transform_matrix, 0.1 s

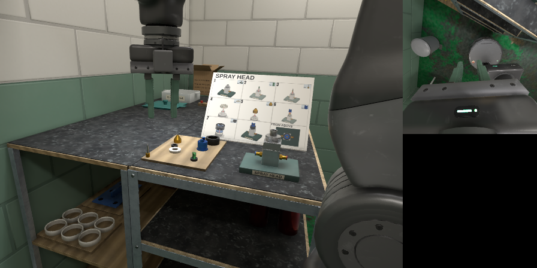R 347 231 1134, 0 0 -100, 3 -100 0, 32. Base. Camera -134 236 1237, 94 -16 -30, -16 -99 3
matrix: 0.999 0.033 -0.005 0.347 0.033 -0.999 0.003 0.231 -0.005 -0.004 -1.000 1.134; gripper: 0.032
base: 0.000 0.000 0.000

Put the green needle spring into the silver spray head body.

matrix: 0.999 0.047 0.003 0.402 0.047 -0.999 0.000 0.209 0.003 0.000 -1.000 1.115
